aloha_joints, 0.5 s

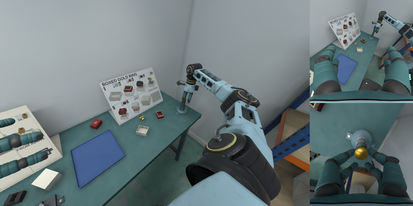R joints 36 80 -25 67 -102 97 -130, 404 -629 117, 0 0 -100, 36 -93 0, 25, tips 19 -21 131, 19 21 132, -19 16 130, -19 -16 130. L joints 48 31 -6 137 -91 88 -71, 368 57 391, 32 -86 -40, -89 -41 17, 112, tips 19 66 131, 19 -66 131, -19 -66 131, -19 66 131. Torso joints 702. Base. Camera 116 -59 564, 58 -52 -63, -67 -74 0
[0.834, 0.539, -0.109, 2.399, -1.587, 1.540, -1.238, 1.00, 0.019, 0.066, 0.131, 0.019, -0.066, 0.131, -0.019, -0.066, 0.131, -0.019, 0.066, 0.131, 0.624, 1.400, -0.436, 1.163, -1.772, 1.691, -2.268, 0.23, 0.019, -0.021, 0.131, 0.019, 0.021, 0.132, -0.019, 0.016, 0.130, -0.019, -0.016, 0.130, 0.702, 0.000, 0.000, 0.000]

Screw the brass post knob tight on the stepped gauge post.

[0.833, 0.539, -0.108, 2.399, -1.587, 1.540, -1.238, 1.00, 0.019, 0.066, 0.131, 0.019, -0.066, 0.131, -0.019, -0.066, 0.131, -0.019, 0.066, 0.131, 0.504, 1.412, -0.332, 1.254, -1.758, 1.692, -1.242, 0.08, 0.018, -0.007, 0.127, 0.019, 0.002, 0.125, -0.019, 0.003, 0.126, -0.019, -0.003, 0.126, 0.702, 0.000, 0.000, 0.000]
